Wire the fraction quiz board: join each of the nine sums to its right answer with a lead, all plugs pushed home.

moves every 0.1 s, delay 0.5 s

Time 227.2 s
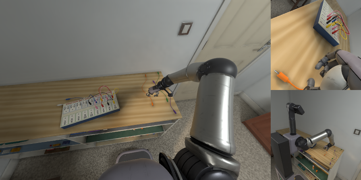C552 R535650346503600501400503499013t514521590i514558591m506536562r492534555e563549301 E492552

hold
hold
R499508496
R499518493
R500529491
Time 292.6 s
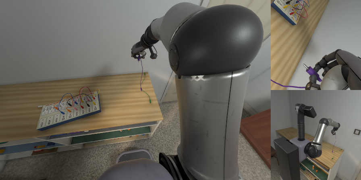C552 R505576369517591537403507525001t514529590i516547592m505537553r492536547e525517278 E492552

hold
hold
hold
hold
hold
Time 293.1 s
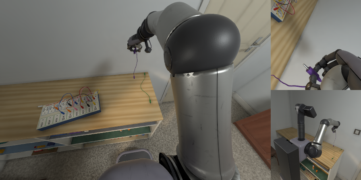C552 R501571375512591540404500529001t514529590i516547592m505537553r492536547e524519280 E492552

hold
Rt503515492i503484488r500501500
hold
B500505501
B500514502
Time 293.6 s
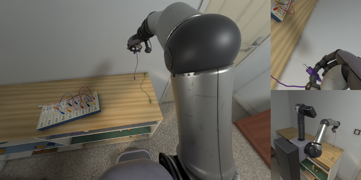C552 R501571375512591541404500529001t514529590i516547592m505537553r492536547e524519280 E492552

B500525503
B500535505
B500544506
B500552507
B500558508
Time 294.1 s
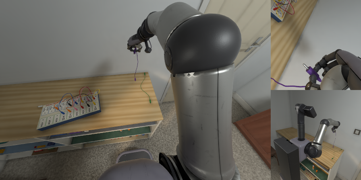C552 R501571375512591541404500529001t514529590i516546592m505537553r492537547e524519280 E492552

B500562509
B500565509
B500566509
B500565509
B500562509
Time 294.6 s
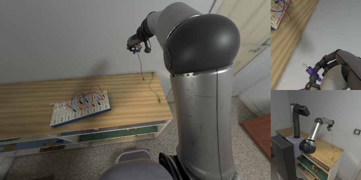C552 R500571375512591541404500529001t514529590i516546592m505537553r492537547e524519280 E492552

B500558508
B500552507
B500545506
B500537505
B500527504
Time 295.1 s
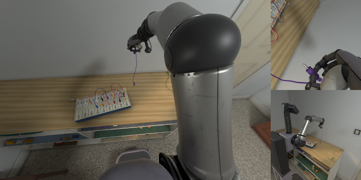C552 R501571375512591541404500529001t514529590i516546592m505537553r492537547e525519280 E492552

B500516502
B500507501
B500506501
B501514502
B503526503
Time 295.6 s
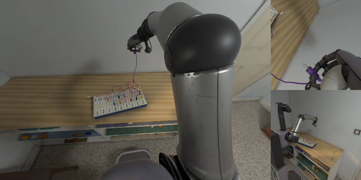C552 R501571375512591541404500529001t514529590i516546592m505537553r492537547e525519280 E492552

B504537505
B504546507
B504553507
B505558508
Rt504515493 B505562509
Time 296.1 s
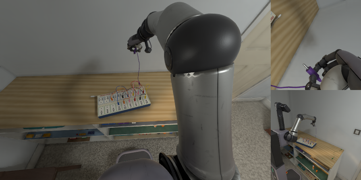C552 R500571375512591541404499529001t514529590i516546592m505537553r492537547e522519280 E492552

B505565509
B506566509
B506565509
B505562509
B505558508
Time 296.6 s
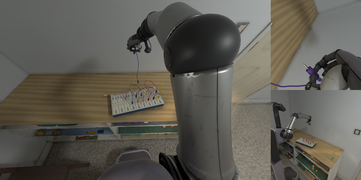C552 R501571375512591541404500529001t514529590i516546592m505537553r492537547e524519280 E492552

B505552507
B504544506
B503536505
B502526504
B501516502
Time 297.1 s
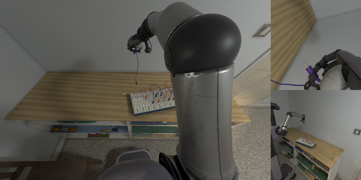C552 R501571375512591540404500529001t516528590i516546592m505537553r492537547e525519280 E492552

hold
hold
hold
hold
hold
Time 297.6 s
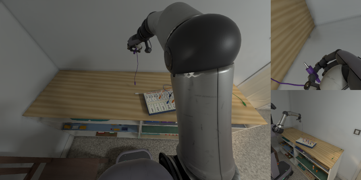C552 R501571375512591541404500529001t517528590i516546592m505537553r492537547e526519280 E492552

hold
hold
hold
hold
hold
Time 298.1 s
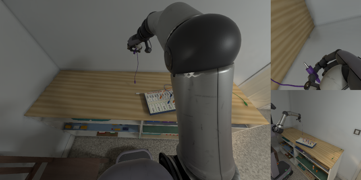C552 R501571375512591541404500529001t517528590i516546592m505537553r492537547e524519280 E492552

Rt501515492
hold
hold
hold
hold
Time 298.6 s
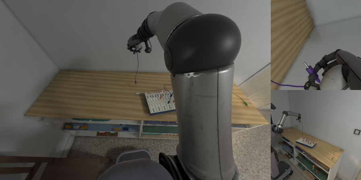C552 R501571375512591541404500529001t517528590i516546592m505537553r492537547e524519280 E492552

hold
hold
R491498493495499504500
R481497486490498508500
R467497478484497511500
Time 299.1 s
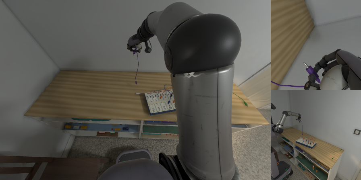C552 R501571375512591541404500529001t516528590i516546592m505537553r492537547e524519280 E492552

R457499471480497511500
R449504467478496508500
R448511466479496504500
R455524468481495500500e486511507
R469536472484494496500e493511510
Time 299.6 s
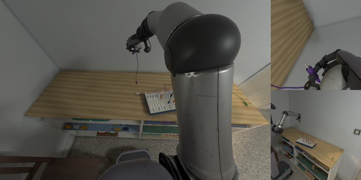C552 R498571373508593536404498528001t516528590i516546592m505537553r492537547e524519281 E492552

R496542479488497493500e500507508
R523542485492501489500
R543538489498505485500
R553533491503506482500e506489489
R556531492509505478500e502486484
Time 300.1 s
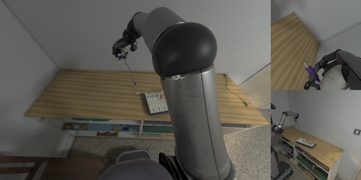C552 R479575360498600508403496524001t516528590i516546592m505537553r492537547e520522282 E492552

R556531492514503475500e500486482
R554534491518500471500e494487480
R553536489521496469500e493490481
R551539488523490469500e490494485
R549541487524485471500e487499490
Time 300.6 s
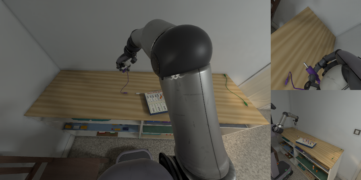C552 R487592353514599498404514526001t516528590i516546592m505537553r492537547e520522282 E492552

R548544487524482476500t500515492i503484487
R547546487523481484500
R546549488523483498500e558510536
R544550491524487511500e593524548
R537548495528492522500
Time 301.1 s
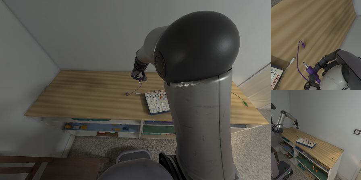C552 R512607351551583522416543532001t516528590i516546592m505537553r492537547e519517275 E492552

R530543499531496526500
R523537503531497524500
R518533505529497518500
R514528506523498512500
R511524506516498507500
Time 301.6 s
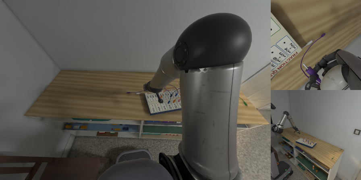C552 R533626348553560560416546528001t515529590i516546591m505537553r492537547e534520285 E492552

R507515505
hold
hold
R499499499501500500500
R499499499
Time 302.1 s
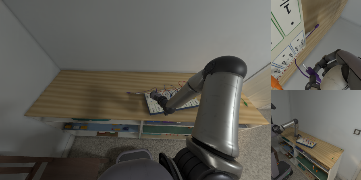C552 R541642350533543584406505534001t514528590i516546591m505537553r492537547e565547299 E492552

hold
hold
R497504498503500499500
R495509497507500498500e499519506
R495512496508500497500e498523507
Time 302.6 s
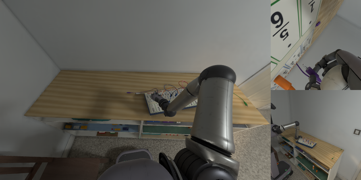C552 R543646351531538588406500533001t514528590i516546591m505537553r492537547e568554301 E492552

R497511497506500497500e499521505
R498509498504500498500
R499507499
R500504500
R499504499
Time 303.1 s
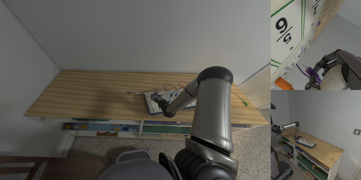C552 R543647351531534589406500533001t514528590i516546591m505537553r492537547e567557302 E492552

R499502498498500501500
R499502496496500501500
R499501496
hold
hold
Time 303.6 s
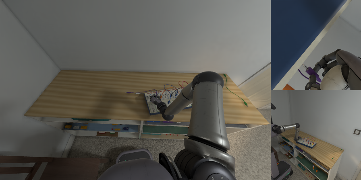C552 R542650350532528591406500533001t514528590i516546591m505537553r492537547e567563304 E492552

Rt503516492i503485489
hold
hold
R499501497499500501500
R499502496498500501500
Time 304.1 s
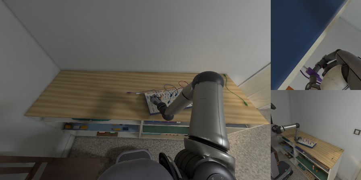C552 R542651350531531590406500533001t514528590i516546591m505537553r492537547e567563303 E492552

R500502495
R500503496498500501500
R500505497498500501500
R501507497497500501500
R501508498
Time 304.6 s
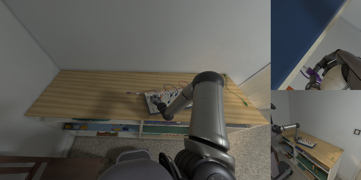C552 R542651349531532590406500533001t514528590i516546592m505537553r492537547e567563303 E492552

R501508498
R501508499
R501508499
hold
hold
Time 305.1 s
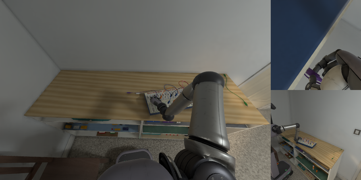C552 R542653349531534589406499533001t514528590i516546592m505537553r492537547e567563303 E492552

hold
R500502499t503508497i502491495
R500499498t501500500i500499500
R497497492t500498500i499501500
R495494485t500497500i499502500
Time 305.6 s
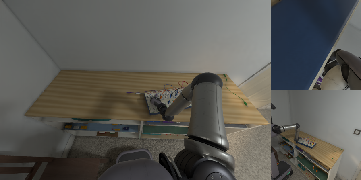C552 R543654349530535589406499533001t513529590i515547592m505537553r492537547e567564304 E492552

R492490479t499496500i499503499
R491486477t500493501i499509500m500499502r500499502
R492480482t500495500m500500505r500499504
R492473489498502500500i499506500m500499506r500499504
R490460497491508503500t501500500m500499506r500499505e504454484
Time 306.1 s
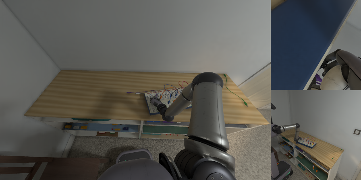C552 R542654347531536588406500533003t513527590i515548592m505537553r492537547e567564303 E492552

R486449503483515507500t501500500m500500505r500499504e504436473
R483443510476521512500r500499504
R482444517473525516500r500499502
R481448525472527520500
R480453532472528522500
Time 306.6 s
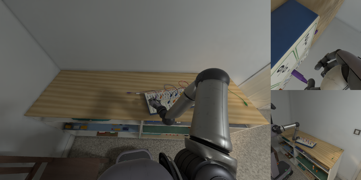C552 R539647340532537587406500534013t513521590i514557592m505537558r492535551e567558302 E492552

R479457535475526523500
R479460536479524523500
R481466532485519520500
R484472526490514515500
R489482516495508509500
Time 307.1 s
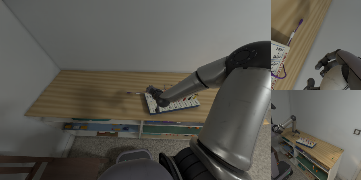C552 R533626346545570555422500563013t514521590i514557592m505537562r492534555e565531289 E492552

hold
hold
hold
R500499499
hold
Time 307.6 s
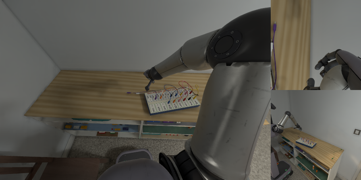C552 R526612358533592522444501583013t514521590i514557592m505537562r492534555e543518281 E492552

B500497500
B499490499
B498480497
B497469495
B497459494
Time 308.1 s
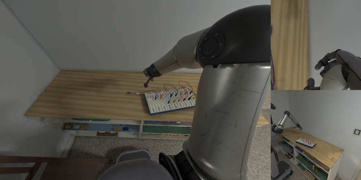C552 R525611360532593521445500584013t514521590i514557592m505537562r492534555e538517281 E492552

R503500500 B496451493
B495444492
B495439491
B495436490
B494435490
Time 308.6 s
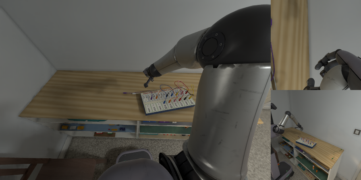C552 R526611360532592521445500584013t514521590i514557592m505537562r492534555e536517281 E492552

B494435491
B494438491
B495442491
B496447492
B496455493
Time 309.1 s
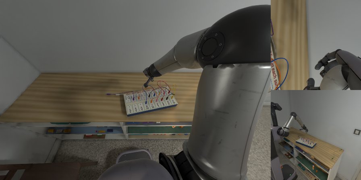C552 R525611360532593521445500584013t514521590i514557592m505537562r492534555e534517281 E492552

B497464495
B498473496
B499483498
R498499500500500500500 B499493499
B500493499
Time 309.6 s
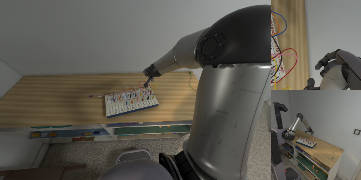C552 R525611360531593521445500584013t514521590i514557592m505537562r492534555e534517281 E492552

R498499499 B500485498
B500473496
B500463494
B500454493
B500446493
